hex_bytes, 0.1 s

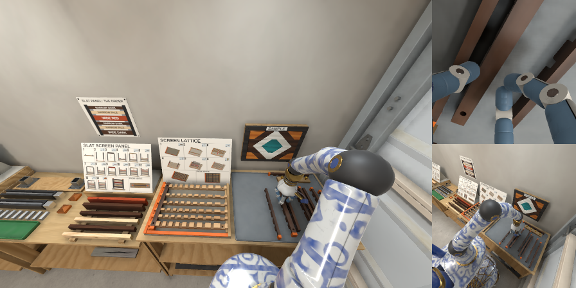R 346 695 437, -1 100 0, -100 -1 3, 19, tips 0 -36 147, 7 4 147, -8 4 147. Base. Camera 748, 0 60 80, 100 0 0

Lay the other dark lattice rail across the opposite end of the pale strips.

7FF7F9806800800800E04800800800800800800800800800800800800
